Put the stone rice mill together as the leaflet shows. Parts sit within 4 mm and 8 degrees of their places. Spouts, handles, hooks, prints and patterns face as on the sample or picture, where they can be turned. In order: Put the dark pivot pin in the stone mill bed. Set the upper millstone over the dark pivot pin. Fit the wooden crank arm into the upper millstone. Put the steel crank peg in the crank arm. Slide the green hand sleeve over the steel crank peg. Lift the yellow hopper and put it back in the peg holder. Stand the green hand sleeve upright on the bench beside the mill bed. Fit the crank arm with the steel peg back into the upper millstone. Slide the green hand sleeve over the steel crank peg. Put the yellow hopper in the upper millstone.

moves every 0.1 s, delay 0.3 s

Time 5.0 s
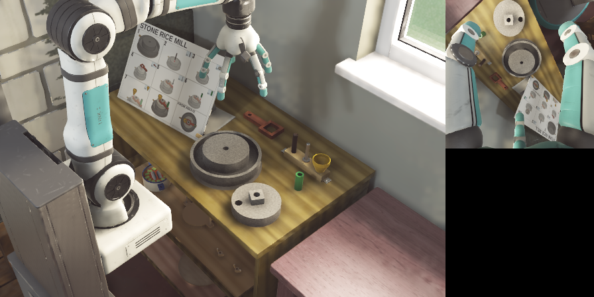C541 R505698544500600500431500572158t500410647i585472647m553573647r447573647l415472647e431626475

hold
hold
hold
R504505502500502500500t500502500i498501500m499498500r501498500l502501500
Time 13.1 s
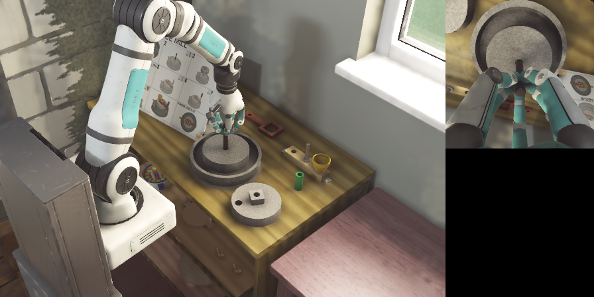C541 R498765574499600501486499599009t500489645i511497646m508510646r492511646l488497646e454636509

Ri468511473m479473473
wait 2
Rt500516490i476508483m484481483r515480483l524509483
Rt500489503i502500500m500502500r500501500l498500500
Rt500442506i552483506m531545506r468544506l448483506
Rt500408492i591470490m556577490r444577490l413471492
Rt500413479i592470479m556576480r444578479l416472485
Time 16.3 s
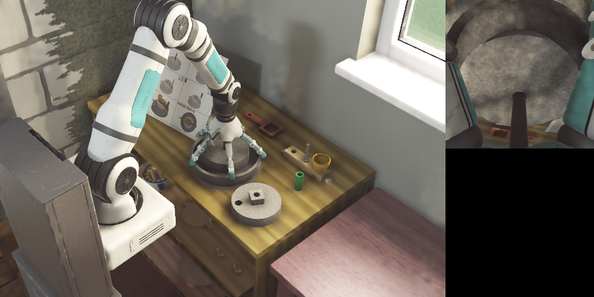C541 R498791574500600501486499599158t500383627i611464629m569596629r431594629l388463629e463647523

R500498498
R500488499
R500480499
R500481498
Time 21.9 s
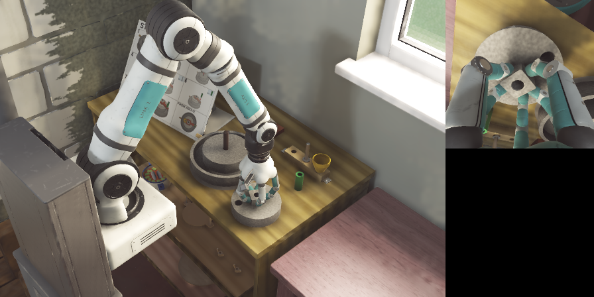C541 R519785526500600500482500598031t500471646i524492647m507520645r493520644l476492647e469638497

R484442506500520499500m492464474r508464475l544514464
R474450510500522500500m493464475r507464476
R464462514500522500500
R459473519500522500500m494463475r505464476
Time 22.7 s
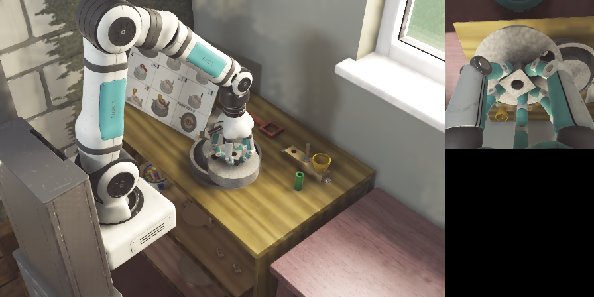C541 R498753536500600500536500593030t500470646i524492647m508519645r492519644l476492647e439626483

R504489552501522501500m498463477r501464477l544514464
R513489551501520501500
R517490548500516500500t500532480m500463477r499463478
R514494538500510500500
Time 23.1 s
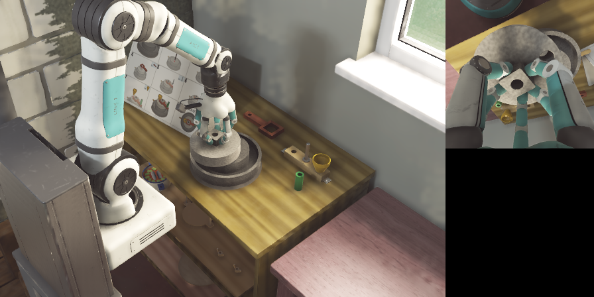C541 R492750556500600500565500576030t500470646i524491647m508518645r492518644l476492647e441628490

R509502524501504500500i457514464m501463478r498463478
R504505510
hold
R500496499
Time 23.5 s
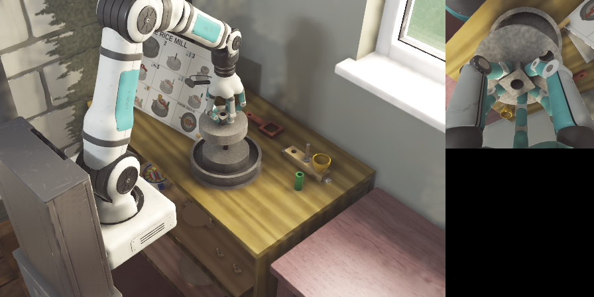C541 R497750573500600499577501564030t500470646i524492647m509518645r492518644l476491647e449632502

hold
hold
Rr498464479l544513464
hold
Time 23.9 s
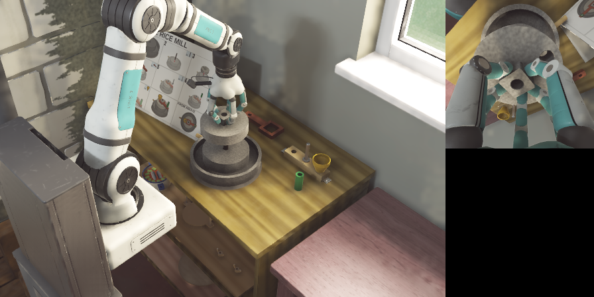C541 R498752574500600500576500564030t500470646i524492647m509518645r492518644l476491647e449633503

R501495498i456513463
Rm501464479l544512465
Ri456513464r498465480
Rt500533479i457512465
hold
R500495499
R502495501499500501500
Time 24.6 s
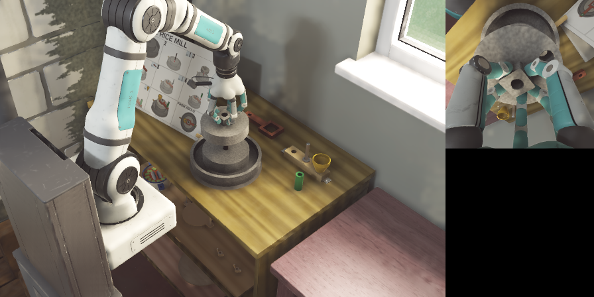C541 R498752574500600500576500564030t500469646i524491647m509518645r492518644l476491647e449633503

R504495503498500501500i456512464m502465480r497466480l544512465
R504497502
R501499500
R500500498i457511465r497466481l544511465
R499500498
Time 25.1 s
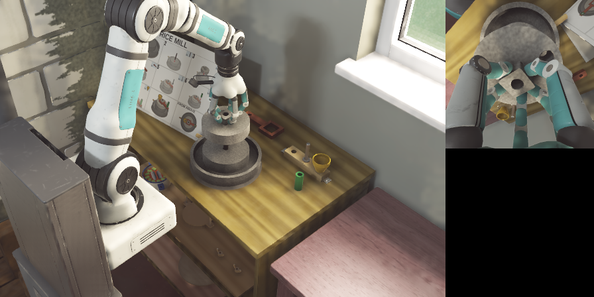C541 R499752575499600498576502564030t500469646i524491647m509518645r491518644l476491647e451634505

R500500498
R500501498
R500502498m502466481r497467482
R500504499
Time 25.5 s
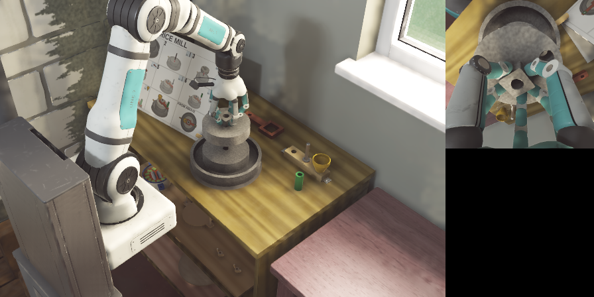C541 R499755575499600498576502564030t500469646i524491647m509518645r491518644l476491647e452634506

R500507499
R499510499
R499513499i456510465l544510465
R500513499
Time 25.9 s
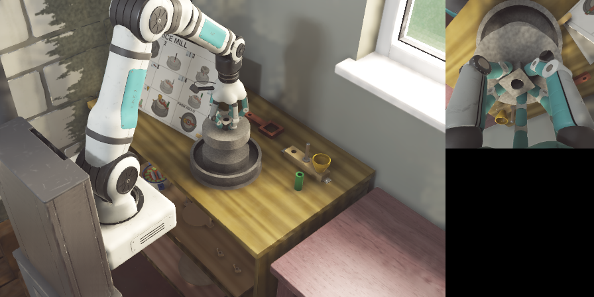C541 R499759575499600498576502564030t500469646i524491647m509518645r491518644l476491647e453636508

R500513498
R499511498m502467482r497468483
R499509498
R500505499
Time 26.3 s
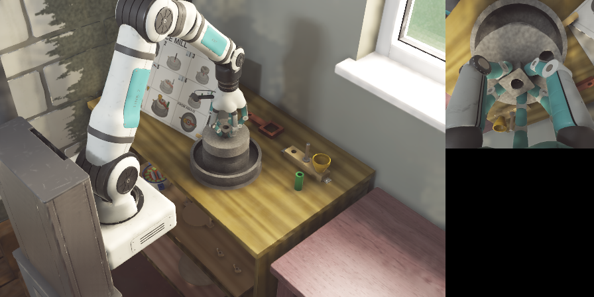C541 R499766575499600498576502564030t500469646i524491647m509518645r491518644l476490647e455637511

R500500499
Rt500534478m503468482l545509465
hold
hold
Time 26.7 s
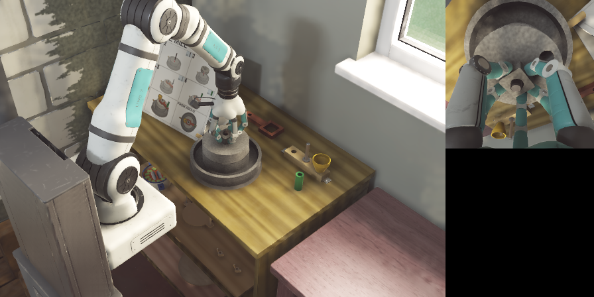C541 R499771575499600498576502564030t500469646i524491647m509518645r491518645l476490647e457639514

R500499498t500527485i464507476m501475488r499475488l536509477
Rt500510496i486502494m499493497r501493497l514503494
R500498498t500499500i500500501m501500500r499500500l501500500
Ri501500500m501500500r499500500l500499500
R500497499m501500500r499500500l500500499
R499496499t500500499i500500499m501500499r499500499l500500499
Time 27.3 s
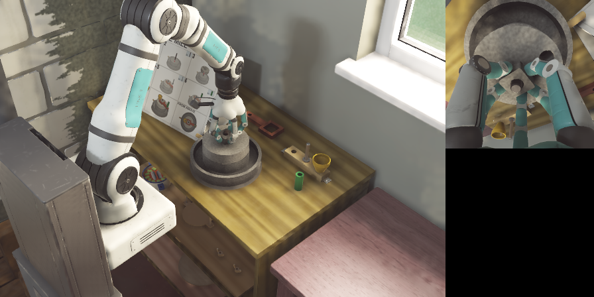C541 R499771575499600498576502564032t500468646i525490647m508519645r492518645l475490648e457640514

R499489498t500498499i501499499m502502499r497502499l498499499
R501479499t500494499i507498499m508507500r492507500l493498499
R506469501500498500500t500490500i512497499m515513501r486513501l487497499
R514467504500493500500t500489501i513497500m514513502r487513502l487497500
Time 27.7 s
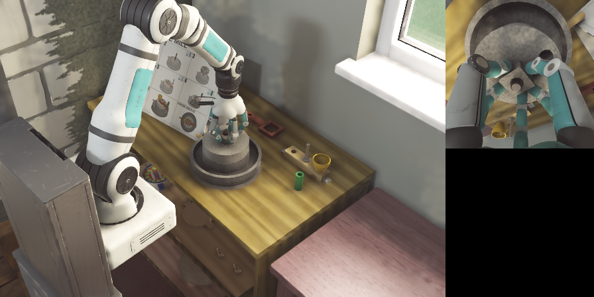C541 R499770575499600498576502564035t500466647i527490648m509520645r491520645l473490648e456639514

R527483511501481501500t500489501i512497500m511512501r489512502l488497500
R539504517501471501500t500489500i511497500m508510501r492510501l490497500
R544515521500465500500t500489500i511497500m507509501r493509501l490497500
R542516524501463500500t500489500i511497500m507509500r493509500l489497500
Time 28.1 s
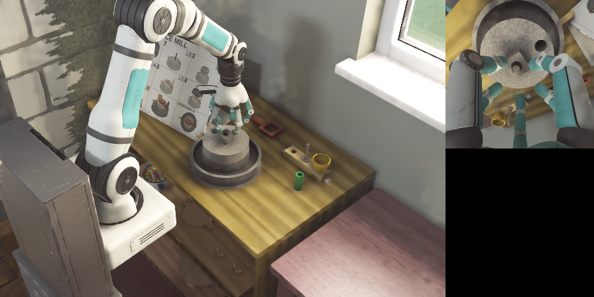C541 R503758577499600499571501571066t500455647i538487647m523532646r478532646l461487647e456638511

R537516528501462500500t500489500i511496500m507509500r493510500l489497500
R532516533501462499500t500489500i511496500m507510500r493510500l489497500
R526516539502462499500t500489500i511496500m507510500r493510500l489497500
R520517542502462500500t500493500
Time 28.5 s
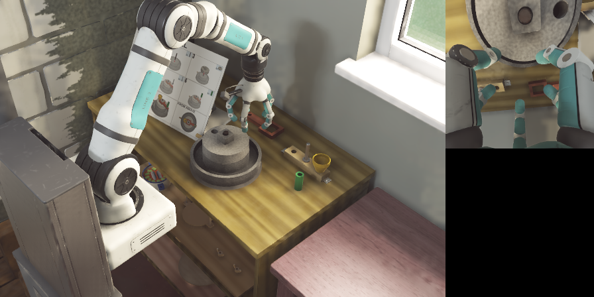C541 R522764587498600499525502597093t500442647i551484647m531543647r469543647l449483647e469650522

R515521541501462499500t500498500
R512527537501464499500t500501500
R509534528501470499500t500502500
R506538518501477500500t500502500
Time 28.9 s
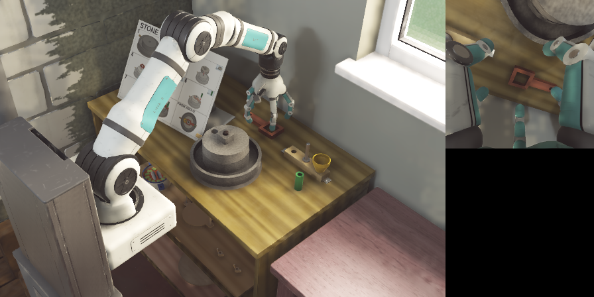C541 R533772604499600499468500595118t500430647i562480647m539553647r462553647l438480647e477668534

R502532509501487500500
R500522503t500501500
R500510500
R500503499501500499500
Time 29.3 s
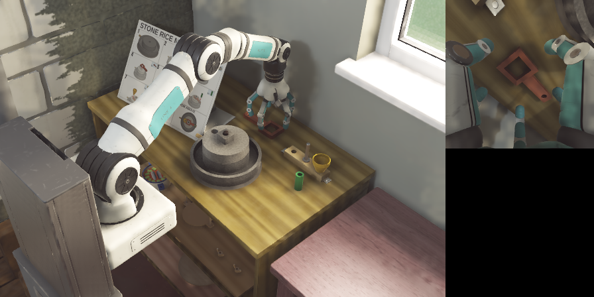C541 R537788615499600499432500574118t500432647i563479647m539554647r461554647l437480647e480686541

hold
hold
R499502498t500502500i499501500m499499500r500499500l501500500
R499505499t500506500i496502500m497496500r502496500l504501500
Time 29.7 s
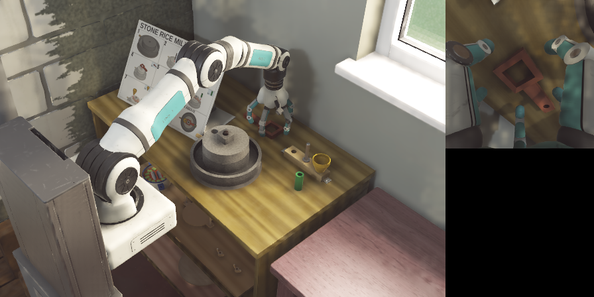C541 R537792616500600500431500573118t500432647i563479647m539554647r461554647l437480647e480687542

R499509499t500509500i492503500m495493500r504493500l507502500
R499511499t500511500i490503500m494492500r506491500l510503500
R500509498i489503500m494491500r507491500l510503500
R500505498t500505500i489503500m493491500r507491500l511503500
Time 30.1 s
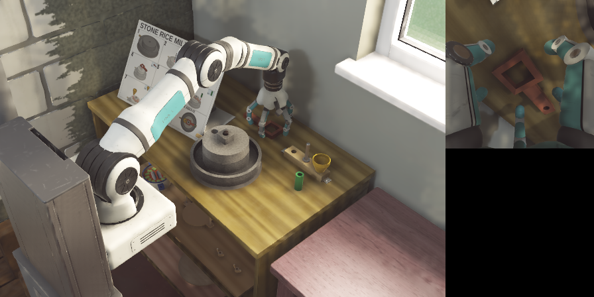C541 R536793616500600500431500573115t500435647i562480647m538553647r461553647l438480647e481688542

R500502499t500505500i489504500m493490500r507491500l511503500
Rt500508500i489504500m493490500r507490500l511504500
Rt500510500i488504500m493490500r507490500l512504500
R500498498t500511500i489504500m493490500r507490500l512504500
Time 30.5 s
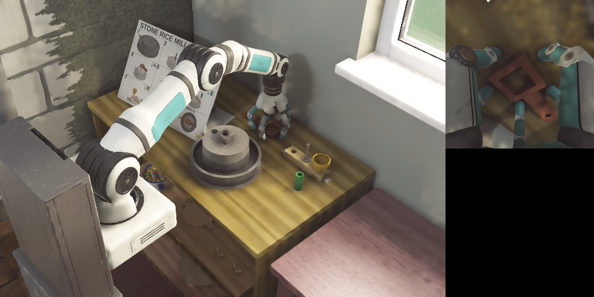C541 R536798616500600500431500573088t500446647i549484647m530542647r470542647l450484647e481690543

R500490498500501500500t500511500i495502500m497495500r504495500l506502500
R500479498500503500500t500502499i498501499m499498499r501498499l503501499
R498469497500513500500t500513495i481506492m489484492r511484492l520506492
R497463496500524500500t500525489i465510481m479470481r520470481l535511481
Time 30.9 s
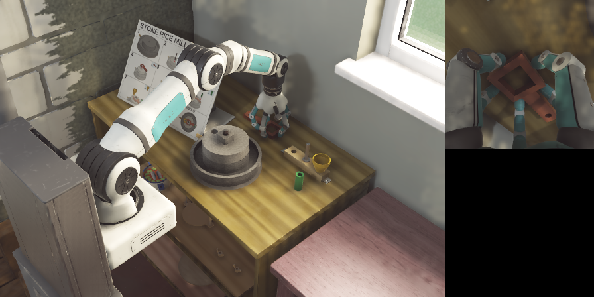C541 R536797616500600500431500573065t500456647i537488647m523532647r477532647l461487648e481689542

R497464495500532500500t500534484i456513472m475463473r525463473l544514472
R496468493500537501500m478465475r522464475l543513473
R494472491500540501500i458508475m480468478r521468478l543505476
R492473489500540500500i458504475m480470479r521470479l543500476
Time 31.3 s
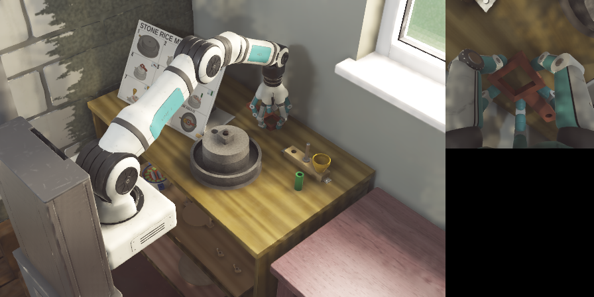C541 R536784615501600500452500588059t500456646i536491646m519529645r480529645l463491646e479680540

R489474487500540500500
R488476485500540500500
R487479482500540500500i457502475m480472480r521472480l543500476
R485482480500540500500
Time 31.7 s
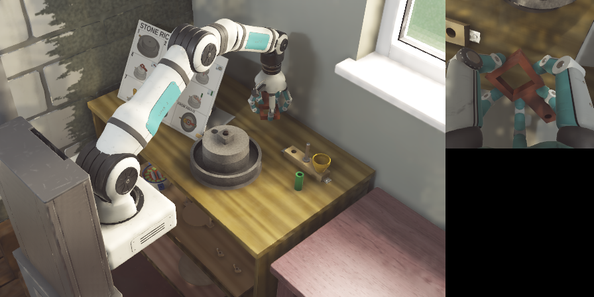C541 R533772612500600500510500599057t500454647i536495645m519526644r481526644l464494645e475669535

R484485479500540501500m480472481r520472481l544499476
R483488479500540501500t500537483i456502474m480473481r520473481l544499475
R483491478500540500500
R482493477500539500500i456501474m481473482r521474482
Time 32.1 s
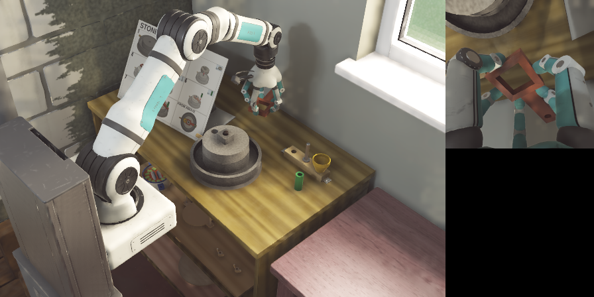C541 R526764604500600500565500576057t500454647i535494645m519526644r481526644l464494645e470657529

R482495476500539500500
R482496476500540500500i455500474m481474483l545499474
R481497477500540501500i455500473r520475483
R481497477500540501500
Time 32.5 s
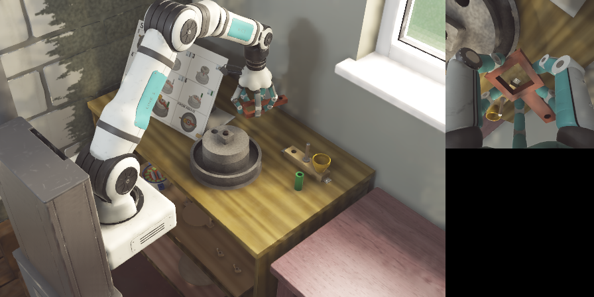C541 R519761596500600500595500532057t500454646i535494645m519526644r481526644l464492646e466650524

R482497476500540500500
R481497475499539500500i455499473m481476484r520476484l545500473
R479497474499536500500
R478498472500530500500
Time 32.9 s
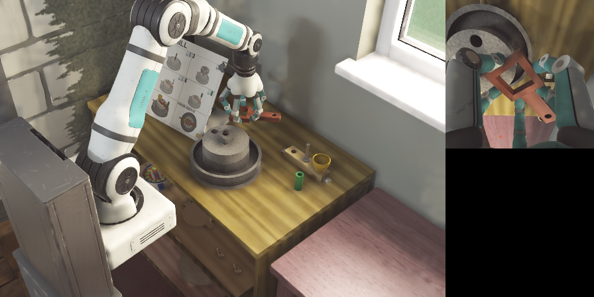C541 R510760585500600500594500465057t500454646i535493645m519526644r481526644l464491646e459641515

R483504478500518500500i455499473r519477484l546499473
R489509486m482476485r519477485
R495508494500501501500
hold
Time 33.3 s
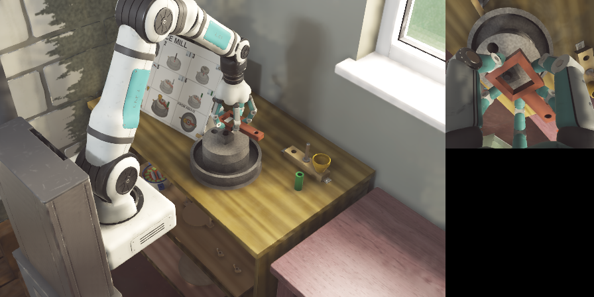C541 R502759576500600500568500427057t500454646i535491646m519526644r481526645l464491646e454636509

R500499498500500500500
Ri454500473m483477486
hold
Ri454500472r518477486l546500473
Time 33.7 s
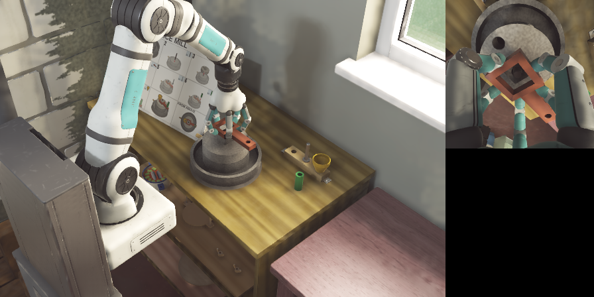C541 R499763572500600500564500423058t500454646i535490646m519526645r481526645l464489646e453636508

R501503498501500501500
R502506497501500502500
R502507497
R501506498t500537483m484476486r517477486l546501472
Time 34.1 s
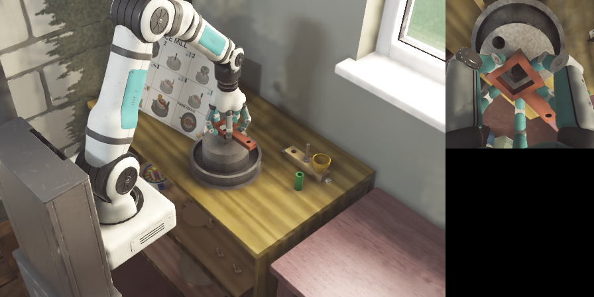C541 R499763572499600500564501423058t500454646i535488646m519526645r481527645l464488646e453636508

R500506499
R500505499
R500505499m485476486r516477486
R500505498
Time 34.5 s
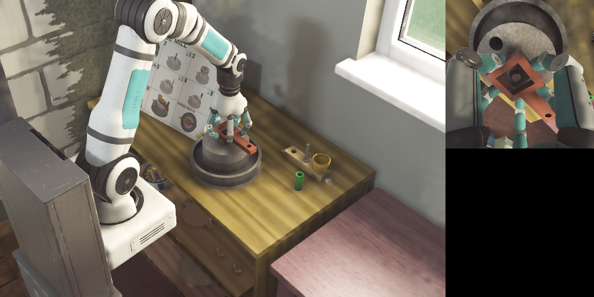C541 R499766572498600501564502423058t500454646i535488646m519526645r481527645l464488646e455637509

R500506498
R500507498i454502472r515476487
R500507499
R500506499501501500500m486476487r514476487
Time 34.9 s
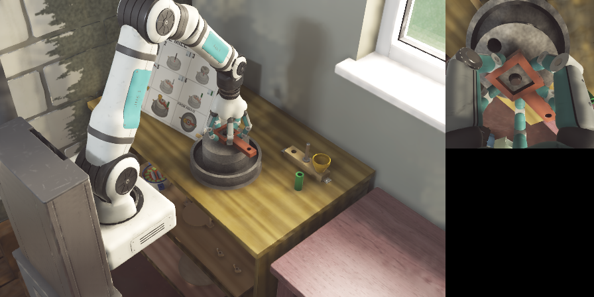C541 R499769572498600501564502423058t500454646i535488646m519526645r481527645l464488646e456638511

R500503498
R500500498
hold
Rm488476487r513477487l546502472
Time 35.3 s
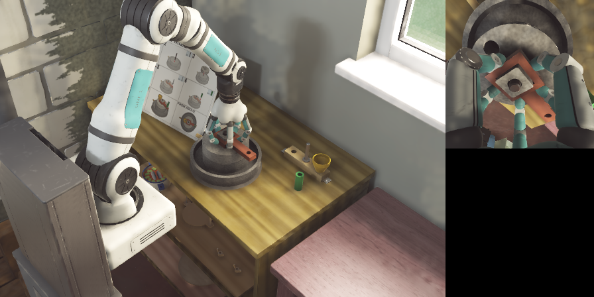C541 R499772572498600501563502423058t500454646i535488646m519526645r481526645l464488646e457639512

Rt500529488i461505479m490482491r510482491l539505479
Rt500510498i486501496m497493498r504493498l514501496
R500499499t500499500i500500501m500500501r500500501l500500501
R500498499i500499500m500501500r500501500l500499500
R500498499i500499500l500499500
R500498499t500500499i500499499m500500499r500500499
R500497498t500498499i502499499m501502499r499502499l499499499
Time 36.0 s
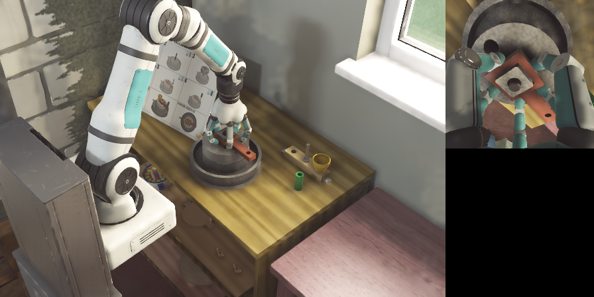C541 R499772572498600501563502423062t500451647i537488647m520528646r479528646l461488647e457639512

R500492498t500494500i508497499m505508500r495508500l492497499
R500487498t500490500i515495500m511516500r489516500l486495499
R500487499t500489501i514495501m512516501r489516501l486496500
R500490499t500489500i513496500m510514501r490513501l488496500
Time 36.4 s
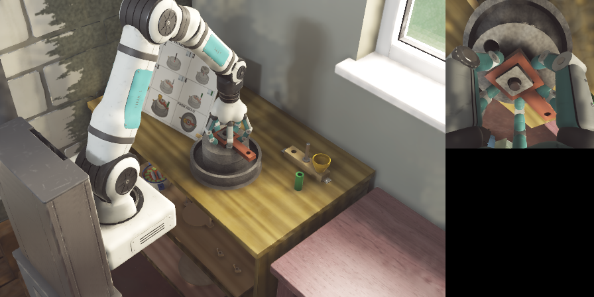C541 R499770572498600501563502423068t500449646i540487646m522530645r478531645l459486646e456638511

R500494499t500491500i509497500m507510501r493509501l491497500
Rt500495500
Rt500499500r498503500
Rt500502500
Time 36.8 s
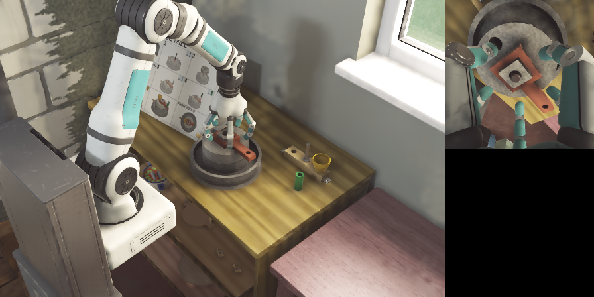C541 R499766572498600501563502423105t500435646i556482647m534548647r465547647l444482646e455637509

Ri501500500l499500500
Rt500498501i508498500m503503501r497504501l491497501
Rt500488502i524492499m508511501r492511501l474492498
Rt500480501i535489495m512516501r489516501l463488493
Rt500481500i542486485m512516500r489516500l462488487
Ri527491488m509513498r491513498l474492488
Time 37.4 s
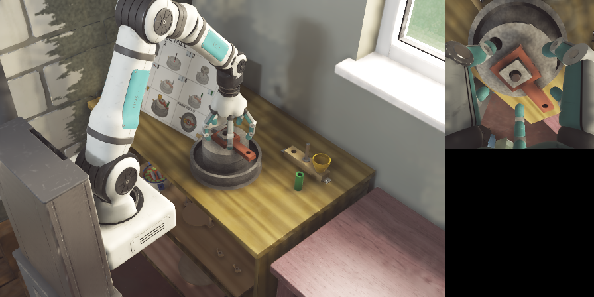C541 R499766572498600501563502423111t500435647i560480647m537551647r463551647l439480647e455637509

Rt500492498i515495491l485495490
Rt500497499i509497493l492497494
Rl494498495
R500498499500499500500t500503500m499498500r501498500
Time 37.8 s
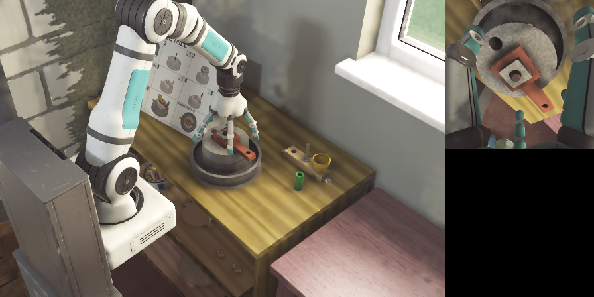C541 R499766572498600501563502423158t500412648i606465635m551571647r449571647l395466635e455637509

R501494499500497500500t500507500m497495500r503495500
R502490499500494499500t500509500m495493500r505493500l499500499
R507487498499489499500t500510500m495492500r506492500
R514486498499485499500t500509500m494492500r506492500
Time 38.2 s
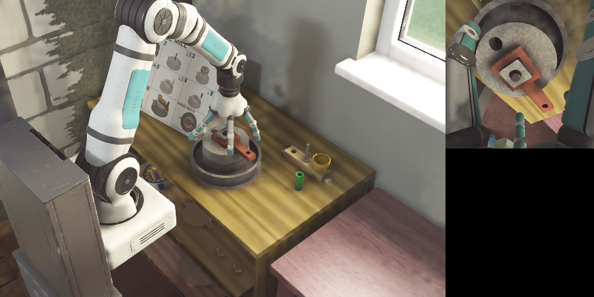C541 R499766572498600501564502423158t500412647i612463630m551571647r448571647l388464630e455636509

R524490499499482498500t500507500m494492500r506492500
R531496499499479498500t500506500m494491500r506491500
R535500500498477498500t500505500m493491500r507491500
R536501499498476498500t500506500m493491500r507491500
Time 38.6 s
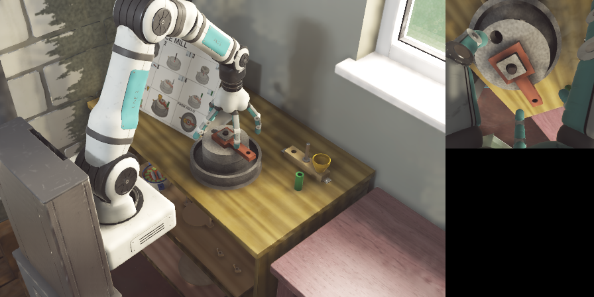C541 R504761572500600500577500436135t500424647i613463629m545561647r456561647l388464629e456636508

R536501499498476498500t500507500m493491500r507491500
R536501499498476498500t500508500m493491500r507491500
R536501499497476499500t500508500m493490500r507490500
R536500499497476499500t500508500m493490500r507490500
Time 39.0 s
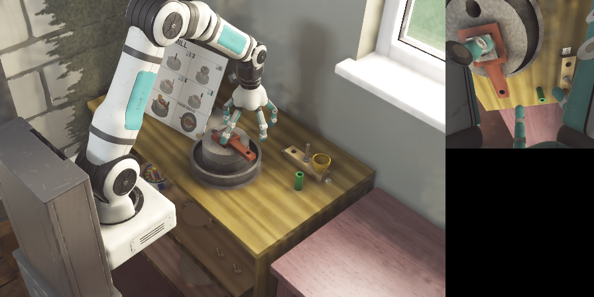C541 R520761572503600497594497467113t500431647i613463629m537551647r464551647l388464629e463641511

R536501499498476498500t500508500m493490500r507490500
R536501499498476498500t500508500m493490500r507490500
R536501499497476499500t500509500m493490500r507490500
R536501499496477499500t500510500m493491500r507491500
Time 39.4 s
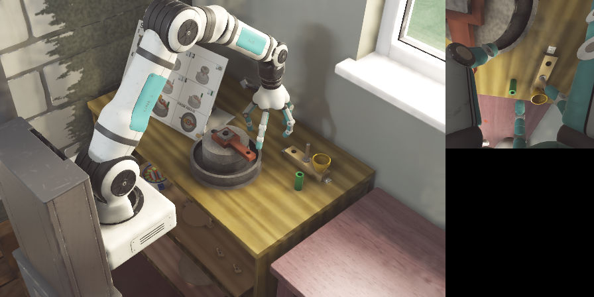C541 R536762572505600495600495504088t500441647i613463629m528540647r472539647l388464629e471647514

R535503499496478499500t500511500m493491500r507491500
R532507499497480499500t500511500m493491500r506491500
R524513498498486499500t500511500m497495500r503495500
R515518499499493500500t500511499m497496499r503496499
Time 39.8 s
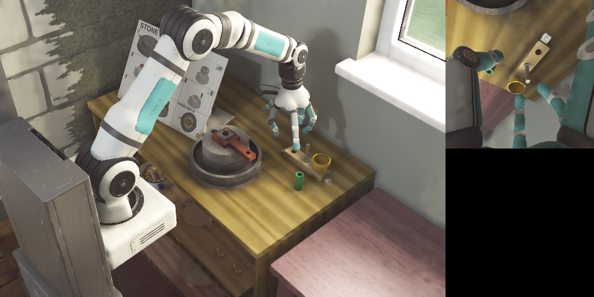C541 R552763572509599492592495539062t500453647i613463629m520528647r480528647l388464629e479654517

R507517499500497500500t500511499
R502512499t500504499
R500505499t500507497i498501502m495492497r505493497l502501502
R499501499t500500501i501500500m500499500r500499500l499500500
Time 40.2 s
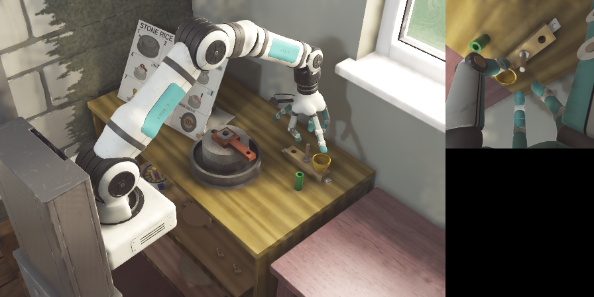C541 R561769571510599491583497555041t500467647i613463629m515522647r484521647l388464629e485661519

Rt500502501r499501501
Rt500501502
Rt500504498i499500501m498498499r502498499l501500500
Rt500512494i497501502m493491495r507490495l502500502
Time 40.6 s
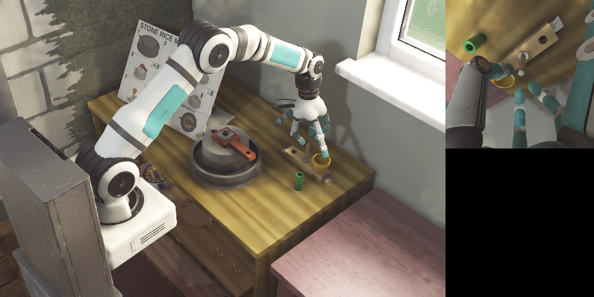C541 R562772571511599491583496555032t500472646i613463629m513518645r487518645l387464629e485662520

R500502499t500503500i501500499m499498500r502498500l499499498
R499507499m499499502r501499502l497499497
R499515500t500498504m501501503r500500503
R499523500t500502501m499498501r502498501
